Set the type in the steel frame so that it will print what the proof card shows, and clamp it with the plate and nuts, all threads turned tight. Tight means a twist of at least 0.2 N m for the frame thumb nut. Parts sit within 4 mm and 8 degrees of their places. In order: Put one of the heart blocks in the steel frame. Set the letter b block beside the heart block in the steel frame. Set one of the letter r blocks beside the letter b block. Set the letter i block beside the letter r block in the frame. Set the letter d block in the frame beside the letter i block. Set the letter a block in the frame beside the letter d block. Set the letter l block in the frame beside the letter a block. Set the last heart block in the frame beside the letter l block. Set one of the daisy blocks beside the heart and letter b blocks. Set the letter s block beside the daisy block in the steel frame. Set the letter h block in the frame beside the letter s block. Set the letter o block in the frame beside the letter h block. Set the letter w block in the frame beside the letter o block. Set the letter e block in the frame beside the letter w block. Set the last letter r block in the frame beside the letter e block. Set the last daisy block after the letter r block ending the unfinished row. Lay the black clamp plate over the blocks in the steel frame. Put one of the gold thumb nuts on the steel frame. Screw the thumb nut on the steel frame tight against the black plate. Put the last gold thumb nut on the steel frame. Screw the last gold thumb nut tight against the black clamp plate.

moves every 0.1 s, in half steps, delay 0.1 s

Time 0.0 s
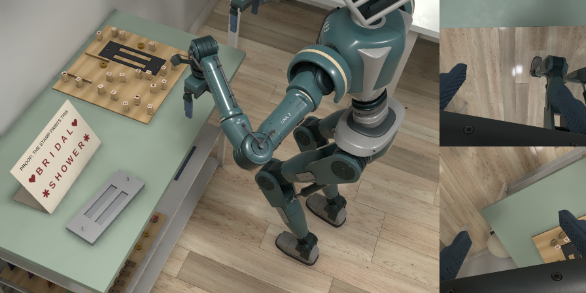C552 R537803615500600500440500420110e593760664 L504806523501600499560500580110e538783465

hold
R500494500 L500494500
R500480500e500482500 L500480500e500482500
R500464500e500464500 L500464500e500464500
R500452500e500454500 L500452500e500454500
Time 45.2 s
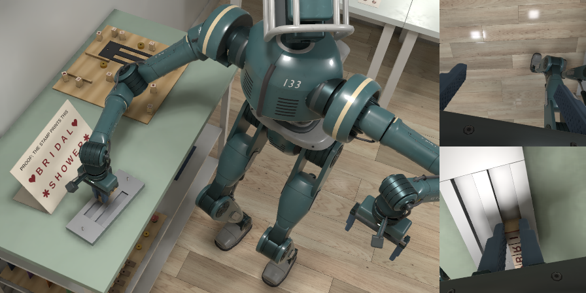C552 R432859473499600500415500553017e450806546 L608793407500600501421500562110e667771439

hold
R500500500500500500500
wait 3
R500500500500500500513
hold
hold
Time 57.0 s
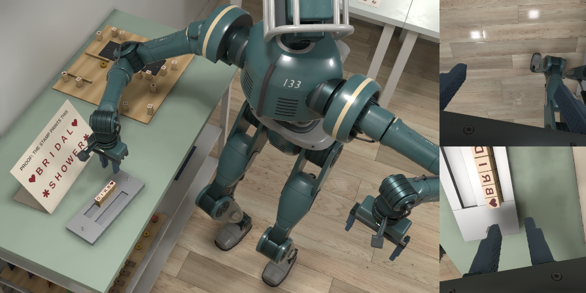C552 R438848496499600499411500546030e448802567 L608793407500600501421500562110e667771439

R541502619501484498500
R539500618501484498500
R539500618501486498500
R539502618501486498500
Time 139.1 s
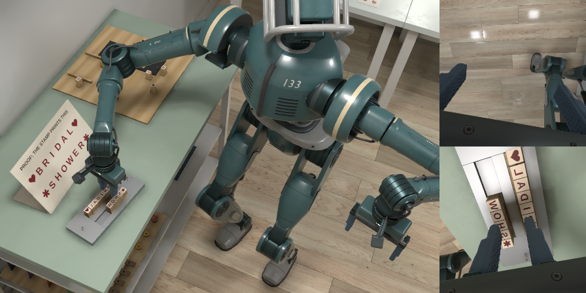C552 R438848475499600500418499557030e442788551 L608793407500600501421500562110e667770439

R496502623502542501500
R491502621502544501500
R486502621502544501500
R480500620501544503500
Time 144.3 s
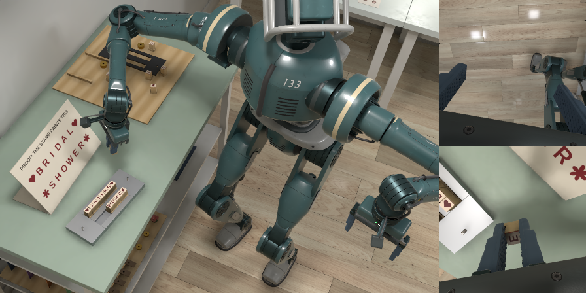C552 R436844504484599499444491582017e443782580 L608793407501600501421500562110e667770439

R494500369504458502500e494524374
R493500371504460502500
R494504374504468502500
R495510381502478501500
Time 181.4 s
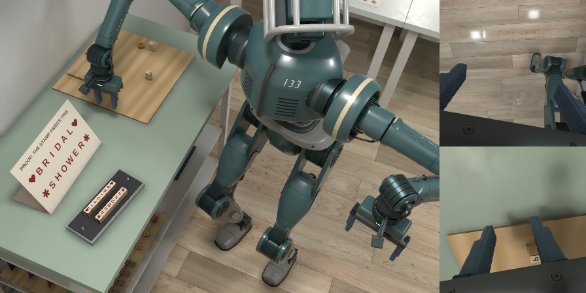C552 R425848560500600500405500532044e459741604 L608793407500600501421500562110e667770439

R472500622500490500500
R472500622500490500500
R472502622502490501500
R473508621502490501500
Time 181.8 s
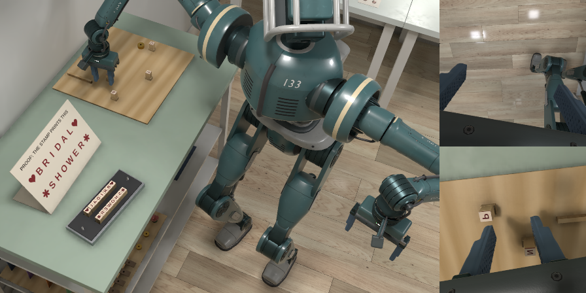C552 R419848587500600499404500526044e465736608 L608793407500600501421500562110e667770439

R475516617
R478520605500494500500
R483516583
R487510552
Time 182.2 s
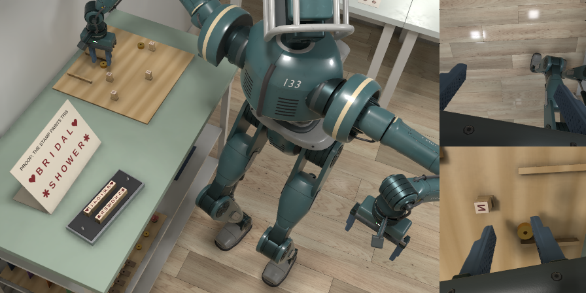C552 R413851611500600499402500521044e467742613 L608793407500600501421500562110e667770439

R494504526
hold
hold
R503512499
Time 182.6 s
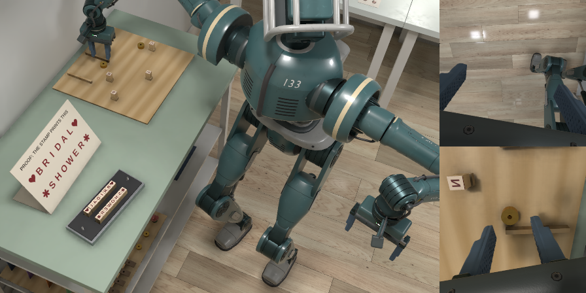C552 R412852618500600499402500520044e466745614 L608793407500600501421500562110e667770439

R504526500
R504540500
R503544499
R503536499
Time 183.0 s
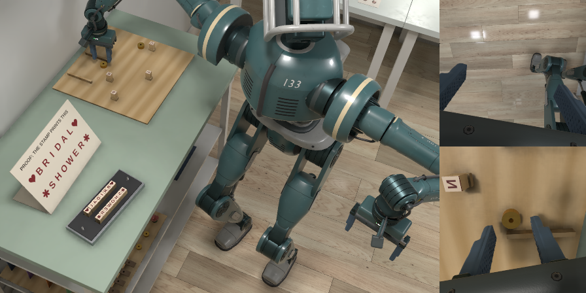C552 R412857618500600500402500520044e465747613 L608793407500600501421500562110e667770439

R501524498500500500468
R500512500
hold
hold
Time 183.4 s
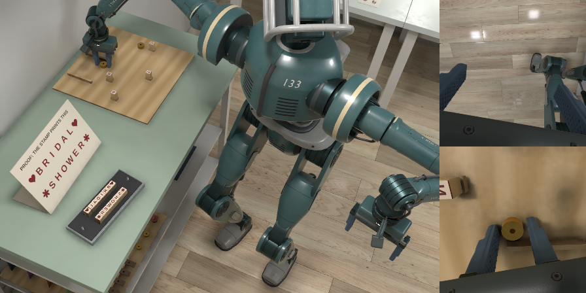C552 R413863618500600500402500520030e463751613 L608793407500600501421500562110e667770439

hold
hold
R500496500
R500476500
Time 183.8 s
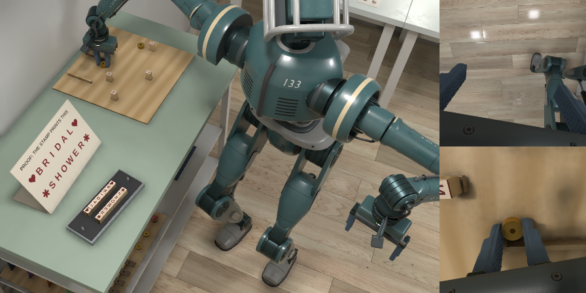C552 R413863618500600500402500520024e463751613 L608793407501600501421500562110e667770439

R501456498
R503438486
R508434466
R515450431501496498500
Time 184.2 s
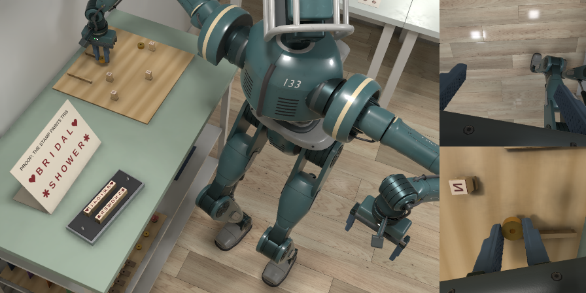C552 R413853616499600500402500520024e466745613 L608793407501600501421500562110e667770439

R519474400501494498500
R522492381500490500500e493478483
R525498378500488500500
R525500374498486499500
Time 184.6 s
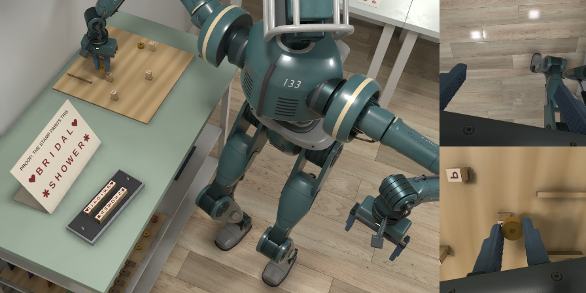C552 R417848595500600501401500515024e467737610 L608793407501600501421500562110e667770439

R525502374498486499500
R525502376500486500500
R524500378500484500500
R520500376498484499500
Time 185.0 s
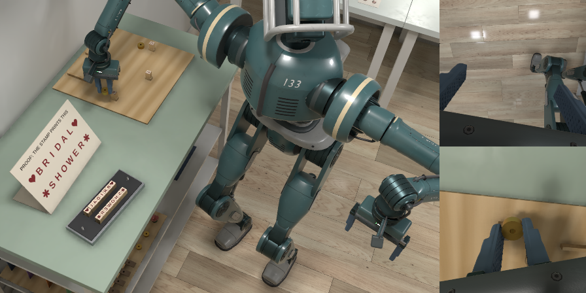C552 R423848568500600501400500504024e462738606 L608793407501600501421500562110e667770439

R518500375498486499500
R514500375500486500500
R508500377499484502500
R505500379499486502500e478684469
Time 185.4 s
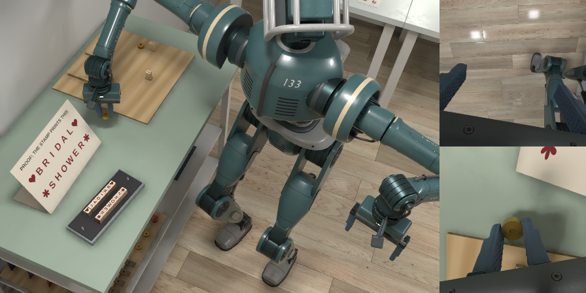C552 R426848541500600500400500493024e454754603 L608793407501600501421500562110e667770439

R501500382499488502500e483676436
R500500377500486500500e482646402
R499500374500484500500e483610382
R498500371500484500500e485576374
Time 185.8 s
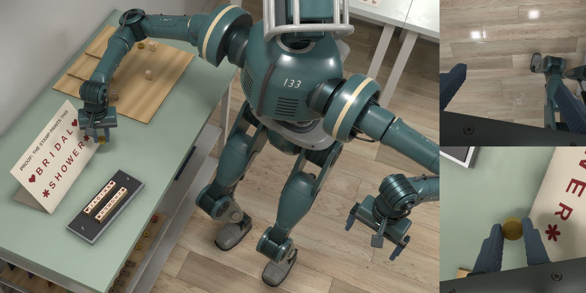C552 R427848516500600500401500484024e450790591 L608793407501600501421500562110e667770439

R494500374499486502500
R490500374499486502500
R490500374499484502500
R488500373499484502500
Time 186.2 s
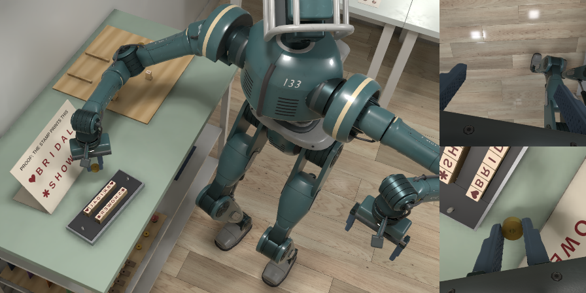C552 R425848488500600500404500473024e447802563 L608793407501600501421500562110e667770439

R487500375497486501500
R487502375498488499500
R488504377497492501500
R488512391499494502500
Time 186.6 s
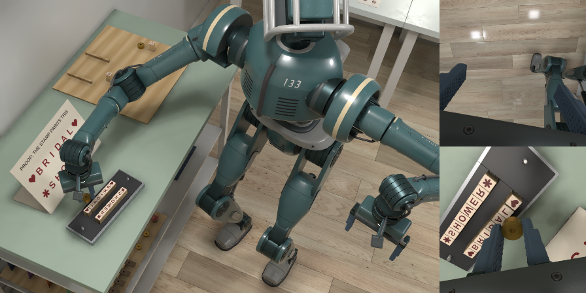C552 R423848462501600501407501463024e450800535 L608793407501600501421500562110e667770439

R490522414
R491530451
R496532482
R496524500
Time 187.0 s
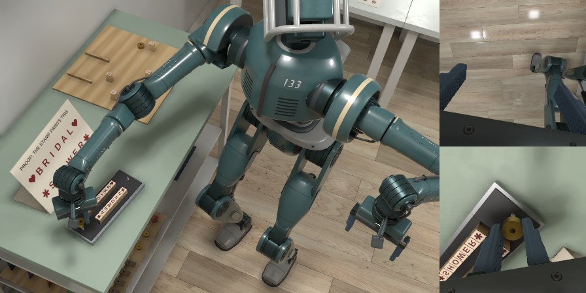C552 R422852446500600501408501461024e458791512 L608793407501600501421500562110e667770439

R497512501
hold
hold
hold
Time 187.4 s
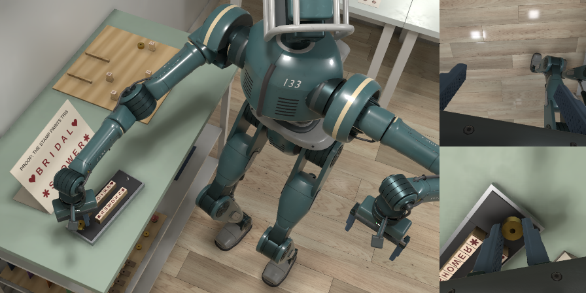C552 R422854446500600500408500461024e459792511 L608793407501600501421500562110e667770439

R502504501
R504508502
R504510502
R500506500
R500506500
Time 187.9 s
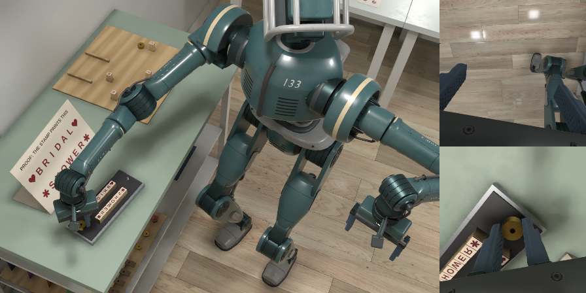C552 R423856447500600500408500461024e459793512 L608793407501600501421500562110e667770439

R500506500
R500508500
R500506500
R500506500
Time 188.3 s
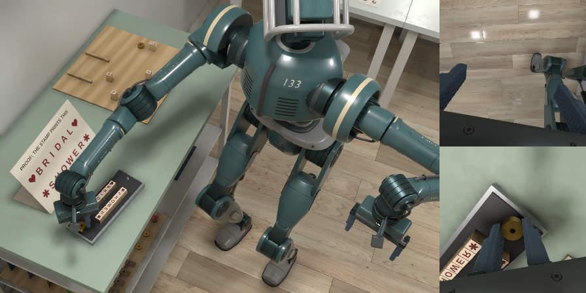C552 R422857447500600500408500462024e460793511 L608793407501600501421500562110e667770439

R500506500
R500504500
R500502500
hold
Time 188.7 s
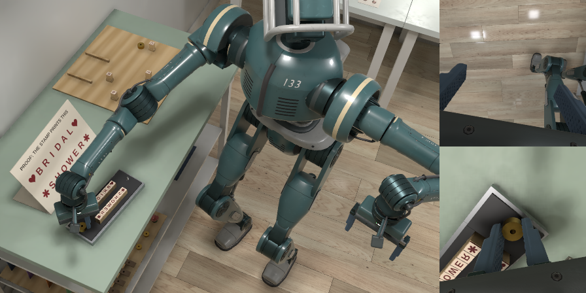C552 R423858447500600500408500461023e460793511 L608793407501600501421500562110e667770439

hold
hold
R499498502498548499500
R499498502498594499500
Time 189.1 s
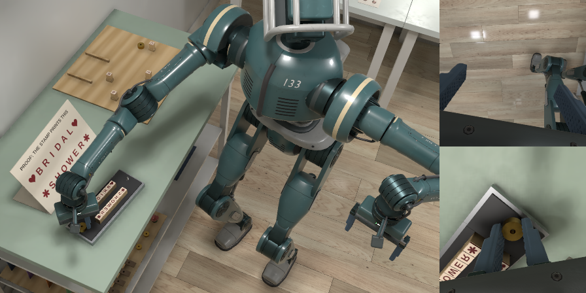C552 R423858447500600500408500461023e460793511 L608793407501600501421500562110e667770439

R499498502498612499500
R499498502498616499500
R499498502498616499500e503510499
R499498502500616500500
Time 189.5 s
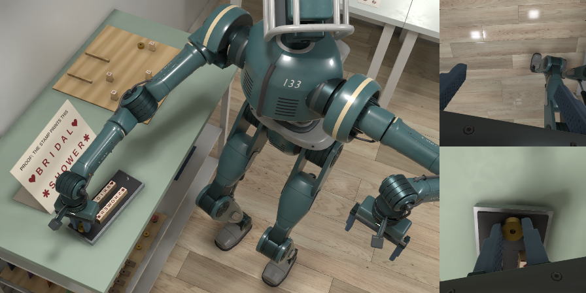C552 R423859447500600500407500536023e460794511 L608793407501600501421500562110e667770439

R499498502500616500500
R497498501498616499500
R497498501498614499500
R497498501498616499500
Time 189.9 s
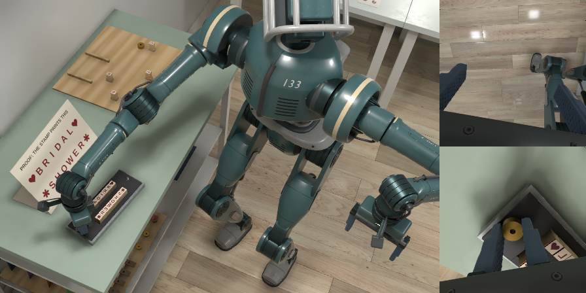C552 R423859447500600500465500594023e461795511 L608793407501600501421500562110e667770439

R497496501498616499500
R497496501498616499500
R497496501497614501500
R497496501497616501500
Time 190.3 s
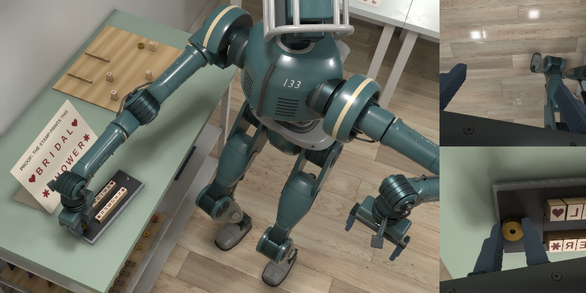C552 R423859447501600500547499588023e462795510 L608793407501600501421500562110e667770439

R497496501498616499500
R497498501500608500511
R497498501500568500500
R497498501500526500500
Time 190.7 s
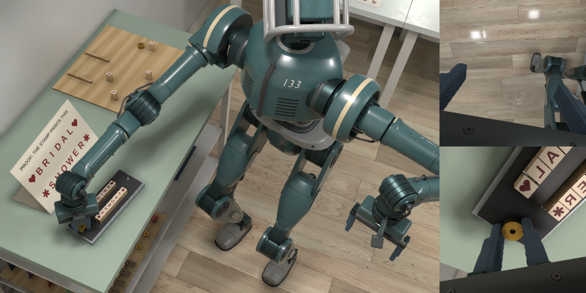C552 R423859447500600500597500525023e463796510 L608793407501600501421500562110e667770439

hold
hold
hold
R502500501500490500500
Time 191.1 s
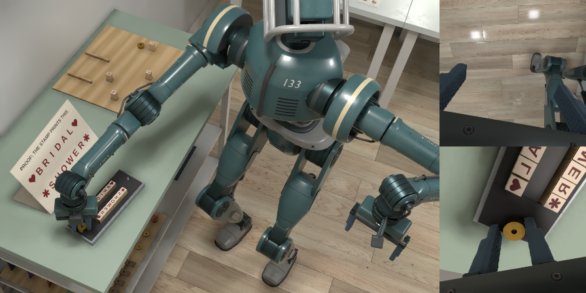C552 R422859447500600500599500513034e463796510 L608793407501600501421500562110e667770439

R503500499500450500500
R500500500500408500500
R500498500502386501500
R500500500502382501500
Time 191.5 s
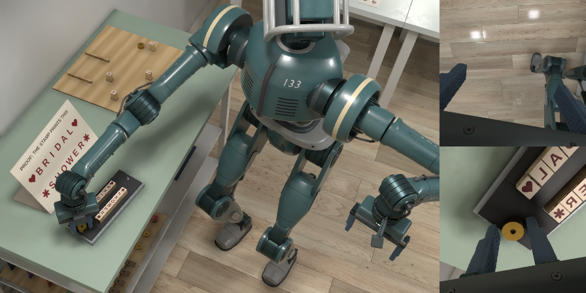C552 R422858447500600500589500546034e462796510 L608793407501600501421500562110e667770439

R501500498500382500500
R500500500500380500500
R500500500502380501500
R500500500502382501500
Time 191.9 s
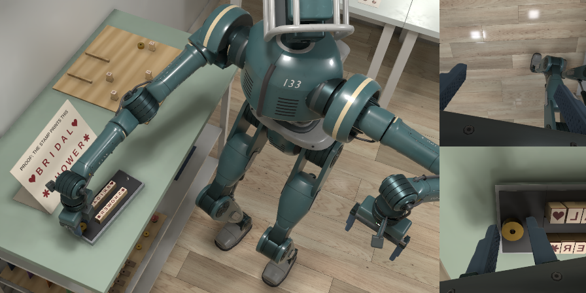C552 R422858447500600500521500598034e461795511 L608793407501600501421500562110e667770439

R500500500500382500500
R500500500500382500500
R500500500502382501500
R500500500502382501500
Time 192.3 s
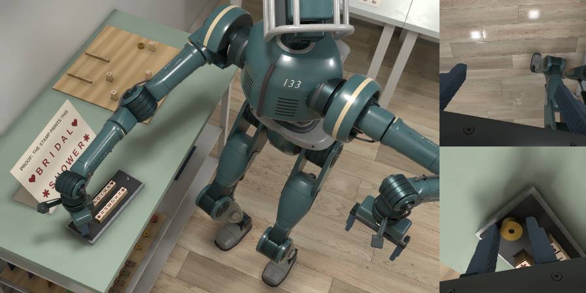C552 R422858447500600500439500579034e460794511 L608793407501600501421500562110e667770439

R500502500500380500500
R500500500500382500500
R500500500500382500500
R500500500502388501478
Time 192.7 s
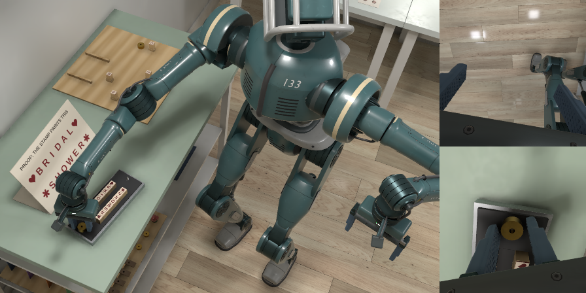C552 R422858447500600500400500504034e459793512 L608793407501600501421500562110e667770439

R500500500502430501500
R500500500500474500500
R500500500
R500500500500508500500
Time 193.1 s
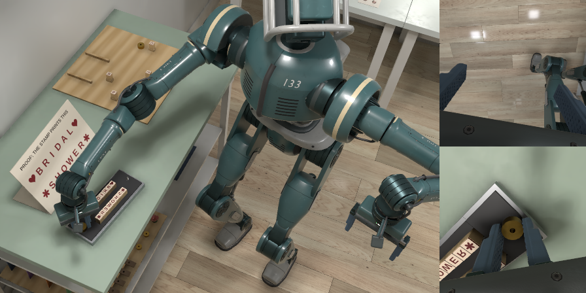C552 R422858447500600500412500452025e459792512 L608793407501600501421500562110e667770439

R500500500500550500500
R500500500498594499500
R500500500498614499500e504510500
R500500500498618499500
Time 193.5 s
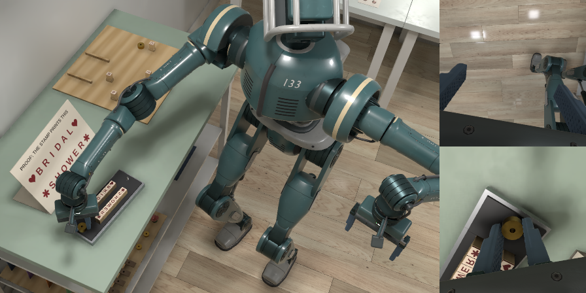C552 R422858447500600500401500485025e459792512 L608793407501600501421500562110e667770439

R498500499498620499500
R498500499498620499500
R498500499500618500500
R497500501500620500500
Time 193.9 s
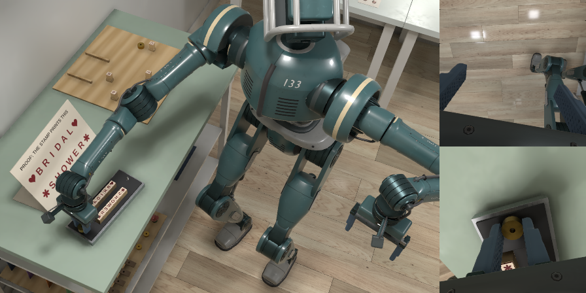C552 R423859447500600500425500566025e460793512 L608793407500600501421500562110e667770439

R497500501497620501500
R497498501497620501500
R497498501498618499500
R497498501498618499500
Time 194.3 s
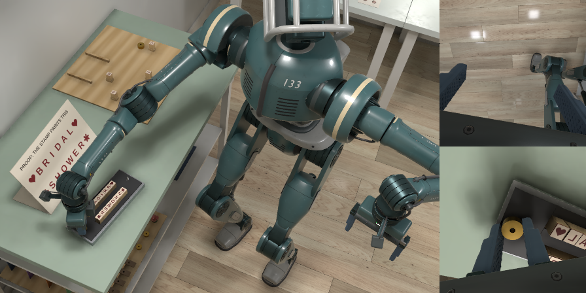C552 R423859447500600500503500600025e460794512 L608793407501600501421500562110e667770439

R496498503500620500500
R496498503500620500500e508506493
R496498503498620499500
R496498503498612499500
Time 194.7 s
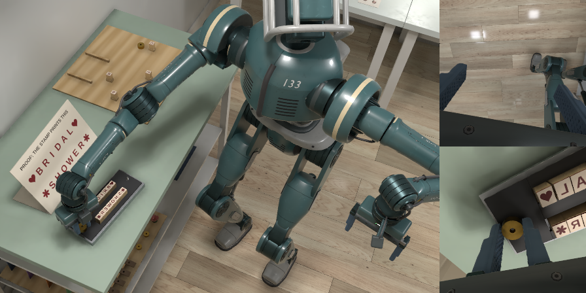C552 R423859446500600500578500562025e461795511 L608793407501600501421500562110e667770439

R496498503500572500500
hold
hold
hold
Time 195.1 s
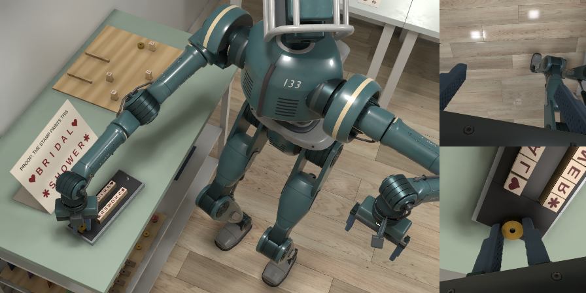C552 R423859446500600500599500514025e462796510 L608793407501600501421500562110e667770439

R498498504502500501510
R498498504502500501509
R499498502500500500500
hold
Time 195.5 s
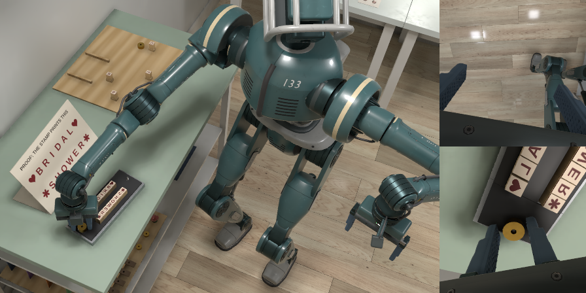C552 R422858447500600500599500513034e462796511 L608793407501600501422500562110e667770439

R500502500500474500500
R500502500502426501500
R501500498502394501500
R501500498502382501500
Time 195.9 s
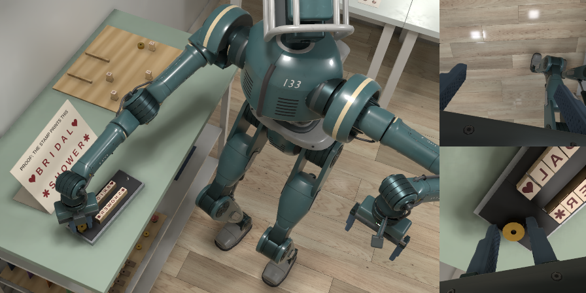C552 R422859447500600500589500546034e461795511 L608793407501600501421500562110e667770439

R500500500500382500500
R500500500500382500500
R500500500502382501500
R500500500502382501500
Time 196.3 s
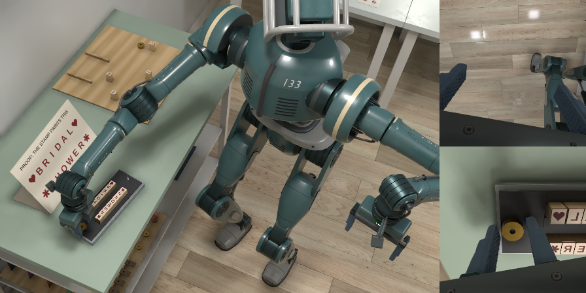C552 R422859447500600500522500598034e460794511 L608793407501600501421500562110e667770439

R500500500502380501500
R500500500502380501500
R500500500500382500500
R500500500500380500500e500502500
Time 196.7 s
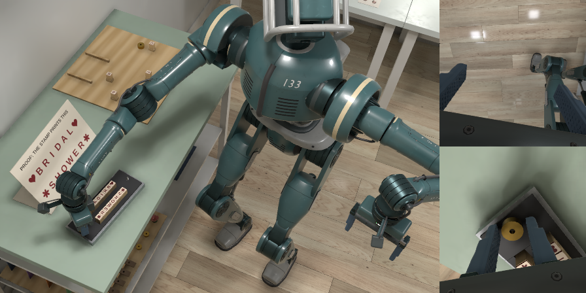C552 R422859447500600500439500579034e460793511 L608793407501600501421500562110e667770439

R500500500502382501500
R502502501502382501500
R500500500502382501500
R500500500500382500500
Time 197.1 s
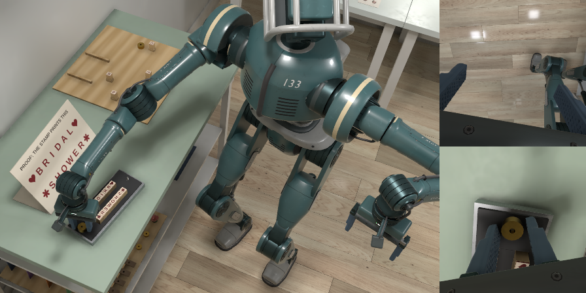C552 R422859447500600500400500504034e459793512 L608793407500600501421500562110e667770439

R500500500500408500478
R500500500500454500500
hold
hold
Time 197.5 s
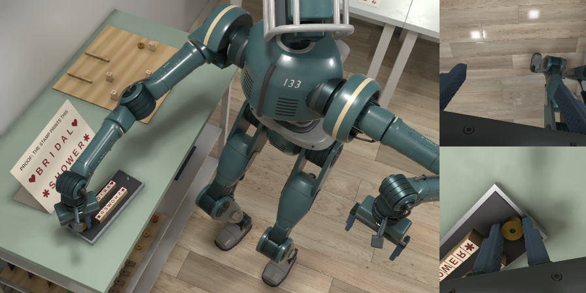C552 R422859447500600500412500452025e459792512 L608793407501600501421500562110e667770439

hold
hold
R500498500500526500500
R500500500500572500500
R500500500498606499500
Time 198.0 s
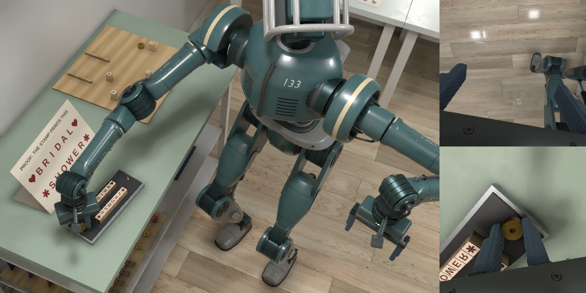C552 R422859447500600500406500465024e459792512 L608793407501600501421500562110e667770439

R500500500498618499500
R500498500498620499500
R498498499500618500500
R498498499498618499500e504506496
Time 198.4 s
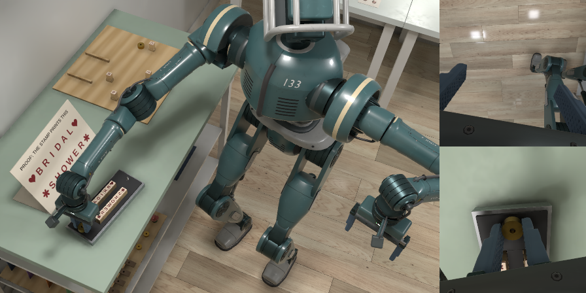C552 R423859447500600500413500549024e459793512 L608793407501600501421500562110e667770439

R498498499498618499500
R500498500498618499500
R497498501498620499500
R497498501498618499500
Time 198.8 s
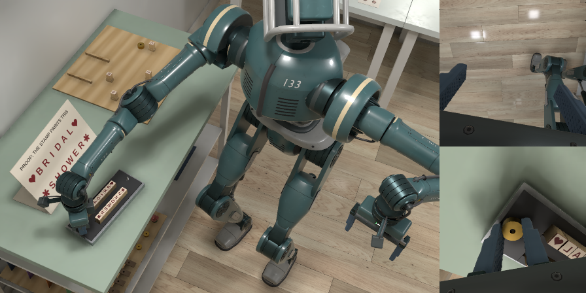C552 R423859447500600500481500598023e460794511 L608793407501600501421500562110e667770439

R497498501498618499500
R497498501498620499500
R497498501499618502500
R497498501499620502500e505510498
